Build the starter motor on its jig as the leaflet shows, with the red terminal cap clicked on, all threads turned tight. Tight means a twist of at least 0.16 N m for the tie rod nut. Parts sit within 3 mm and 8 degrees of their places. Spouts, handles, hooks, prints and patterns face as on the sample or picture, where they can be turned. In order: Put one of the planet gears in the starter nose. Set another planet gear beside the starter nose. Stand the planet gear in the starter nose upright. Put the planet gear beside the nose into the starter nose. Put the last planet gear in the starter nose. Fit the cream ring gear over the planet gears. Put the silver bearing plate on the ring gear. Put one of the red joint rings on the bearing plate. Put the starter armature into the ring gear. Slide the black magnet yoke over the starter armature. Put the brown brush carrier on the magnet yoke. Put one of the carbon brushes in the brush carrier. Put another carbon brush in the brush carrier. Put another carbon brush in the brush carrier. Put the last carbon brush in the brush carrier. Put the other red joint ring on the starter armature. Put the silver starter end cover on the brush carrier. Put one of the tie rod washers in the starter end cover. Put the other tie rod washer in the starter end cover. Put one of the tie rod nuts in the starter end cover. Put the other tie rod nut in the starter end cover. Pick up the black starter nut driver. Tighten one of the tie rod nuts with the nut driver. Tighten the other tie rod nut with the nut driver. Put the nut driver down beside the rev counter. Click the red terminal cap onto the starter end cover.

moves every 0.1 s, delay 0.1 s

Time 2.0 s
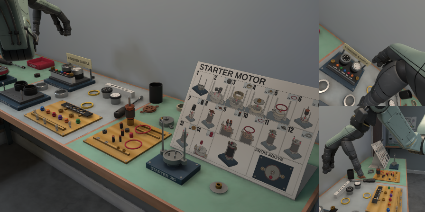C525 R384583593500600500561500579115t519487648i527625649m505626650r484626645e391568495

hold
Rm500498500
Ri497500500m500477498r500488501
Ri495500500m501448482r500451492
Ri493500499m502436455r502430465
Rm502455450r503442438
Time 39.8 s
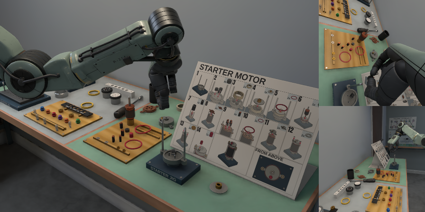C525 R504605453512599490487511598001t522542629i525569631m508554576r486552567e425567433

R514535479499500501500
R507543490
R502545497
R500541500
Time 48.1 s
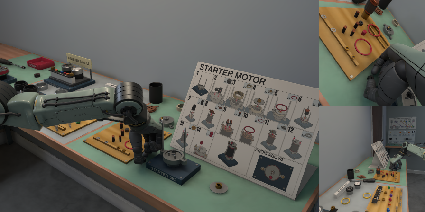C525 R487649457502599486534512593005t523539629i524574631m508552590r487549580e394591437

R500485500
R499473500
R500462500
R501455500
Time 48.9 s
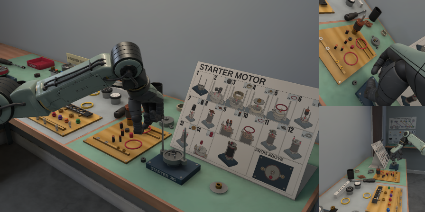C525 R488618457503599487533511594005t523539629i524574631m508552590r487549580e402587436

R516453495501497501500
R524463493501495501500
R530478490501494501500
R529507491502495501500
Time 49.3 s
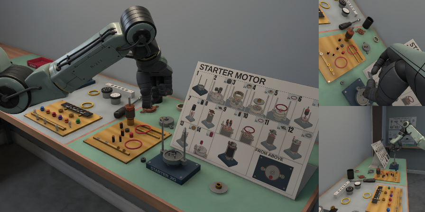C525 R495601455503599488528511595005t523539629i524574631m508552590r487549580e413579435

R524534493501496500500
R517547494501496500500
R513549495501497499500
R510549496
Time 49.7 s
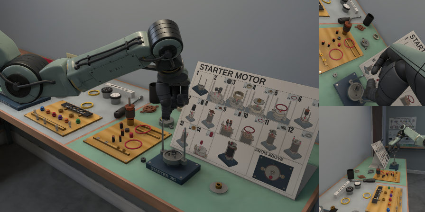C525 R507614451502600491521509597005t523539629i524574631m508552590r487549580e421572432

R507545497500499499500
R504535499
R501523500
R499512500
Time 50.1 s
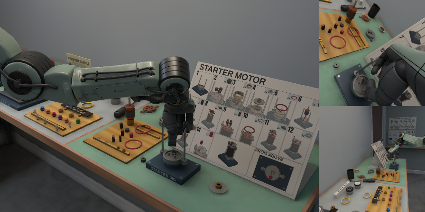C525 R509630450502600491519508598005t523539629i524574631m508552590r487549580e422570432

R499504500
hold
hold
R500504500
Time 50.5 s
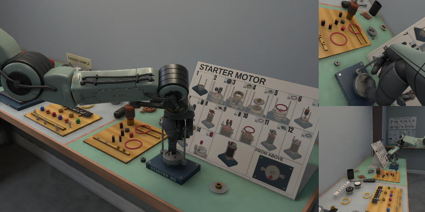C525 R509633450503600491519508598005t523539629i524574631m508552590r487549580e421571432

R500509500
R499510499
R499509499
R500505499
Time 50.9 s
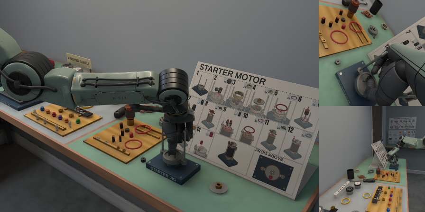C525 R509636450503600491519508598005t523539629i524574631m508552590r487549580e421571432

hold
R500500500
hold
Rt499502500i500499500
Rt500505500i501495500
hold
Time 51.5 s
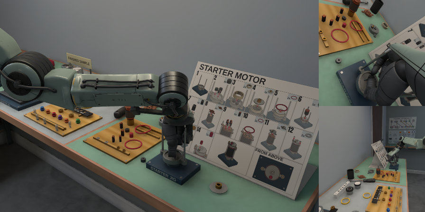C525 R509637450503600491519508598004t522540629i524573630m508552590r487549580e421571432

Rt500504500i500495500
Rt500499500i500499500
Rt500501498i500497498m500500498r500500499
Rt501503497i501496497m500499496r500500496
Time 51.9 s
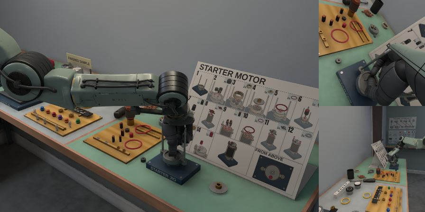C525 R509637450503600491519508598000t522542629i524570631m508552590r487549580e421571432

hold
Rt501505498i501496498m500500496r500500496
Rt500505498m500500496r500500497
Rm500500496r500500497
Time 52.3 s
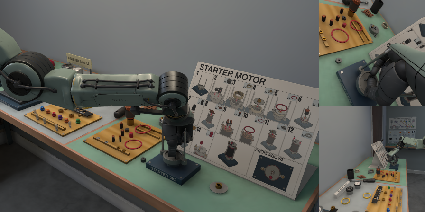C525 R509637450503600491519508598000t523541629i525569630m508552585r487549576e421571432

Rm500500496r500501497
R500498500
R500495500m500500496r500501497
R500492500
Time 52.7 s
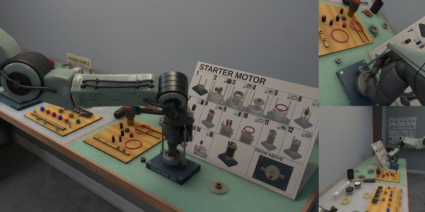C525 R509637450503600491519508598000t523542629i525569630m508552580r487550572e421571432

R500490500m500501497r500501497
R500489500
R500490500
R500494500m500501499r500501499
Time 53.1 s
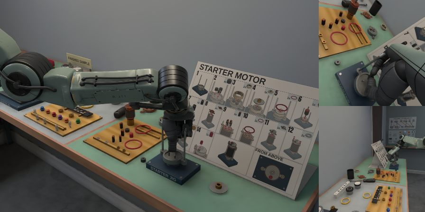C525 R509633450503600491519508598000t523542629i525569630m508553577r487551568e421571432

hold
hold
R500492499500502501500
R501482499501504502500
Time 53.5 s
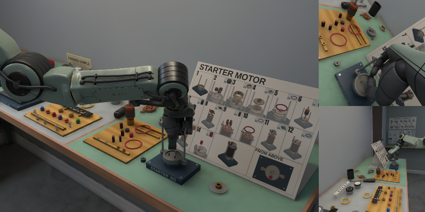C525 R509631450503600491520508598001t523542629i525569630m508554576r487552568e421571432

R502473497502509504500
R502468495503513506500
R502465494504516508500
R502465494505517508500
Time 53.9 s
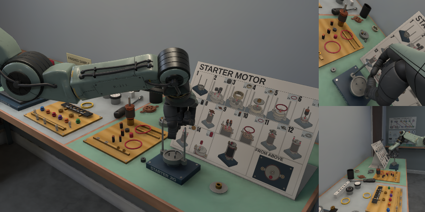C525 R510619449495600494534507594001t523542629i525569630m508554576r487552568e423569430

R502466494506517508500
R502468493506517508500
R502472493507516507500
R502479493507516506500
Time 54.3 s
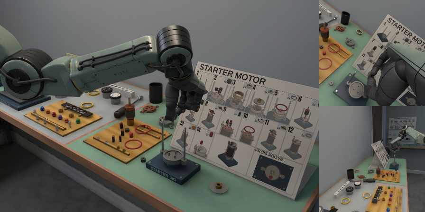C525 R510604446483598506557505582001t523542629i525569630m508554576r487552568e424567426

R501485493507517506500
R501488493508517506500
R501489493508516505500
R501490493508516504500
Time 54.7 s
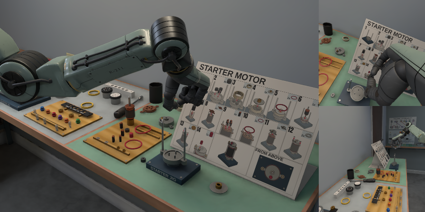C525 R510598444478595520573502568001t523542629i525569630m508554576r487552568e423568424

R500494493508516504500
R500499494509516503500
R500505493509516503500
R499510493509516502500
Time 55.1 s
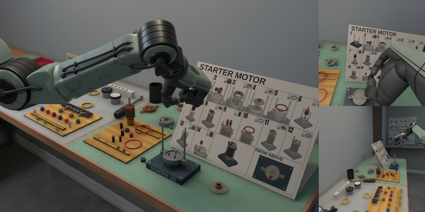C525 R511595442480590538588500548001t523542629i525569630m508554576r487552568e418572421

R499512493509516501500
R499514493509516501500
R499516494509516501500
R499519494509516500500
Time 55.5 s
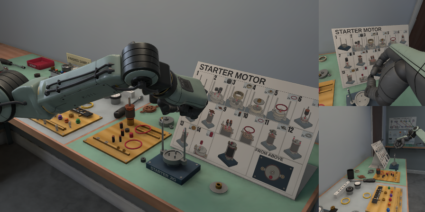C525 R511599440489584554597497525001t523542629i525569630m508554576r487552568e410579420

R498525493509516499500
R498530494510516498500
R498534495509516498500
R498538494509516498500
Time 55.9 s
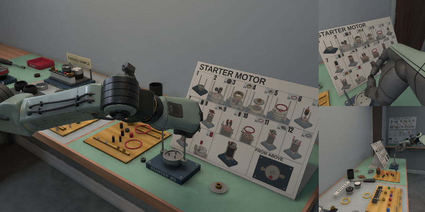C525 R511611437506574568600494497001t523542629i525569630m508554576r487552568e395589422

R498540495509516497500
R498541495508515496500
R498543496506513496500
R499543497504510497500
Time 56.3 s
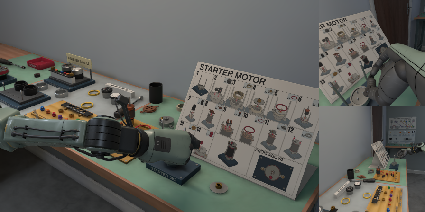C525 R511626435523565573597493476001t523542629i525569630m508554576r487552568e387593425

R499534499502505499500
R500523500
R500511500
hold
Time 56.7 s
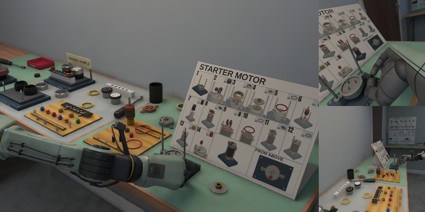C525 R511641435531561573594492467001t523542629i525569630m508554576r487552568e384594426

R500500500
hold
hold
R500503500
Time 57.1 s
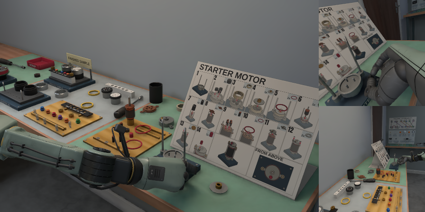C525 R511642434531561573594492467001t523542629i525569630m508554576r487552568e385594426

R500505500
R500505500
R500505500
hold
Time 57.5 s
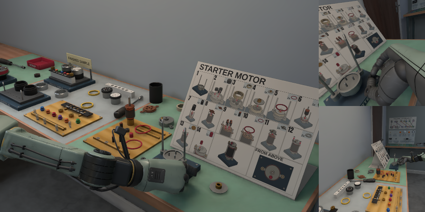C525 R511644435531561573594492467001t523542629i525569630m508554576r487552568e385594426

hold
hold
Rt500503499
Rt500501500i500499500
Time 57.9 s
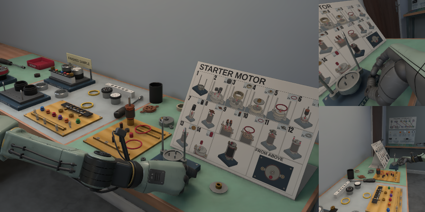C525 R511644435531561573594492467001t522542629i525569630m508554576r487552568e385594426

Rt500499500i500501500
hold
Rt500498500i500502500
Rt500497500i499504500m500499504r500498504
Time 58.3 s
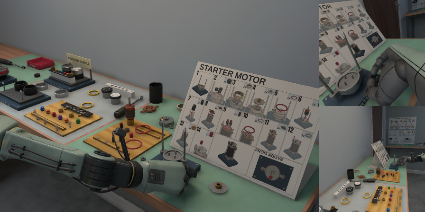C525 R511644435531561573594492467002t522541629i525570630m508554576r487552568e385594426

Rt500496500i499505500m500498508r500497507
Ri499504500m500498509r500497508
Rm500500507r500499507
Rm500501506r500500505
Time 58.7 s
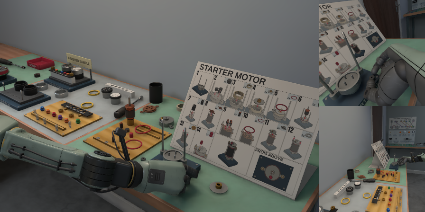C525 R511644435531561573594492467007t522537629i524575631m508552583r487549574e385594426

hold
hold
R500497500498500501500r500500501
R500494501496500502500
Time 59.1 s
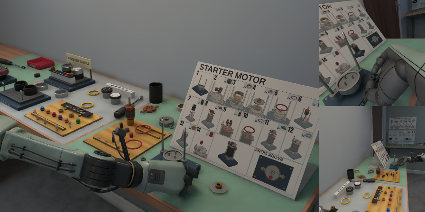C525 R511644435531561573594492467009t522537629i524576631m508552589r487549579e385594426

R500494501492500505500
R501496501489500507500
R501497501487500508500
R501497501485500509500
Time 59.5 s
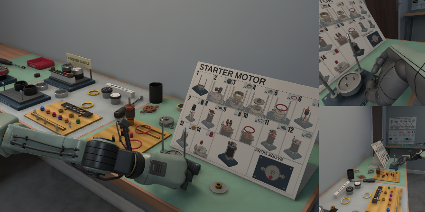C525 R511642434526571566595494468009t522536629i524576631m508553589r487549580e385594427

R501497501485499510500
R502497501485499509500
R502497501485499509500
R501497502485498509500
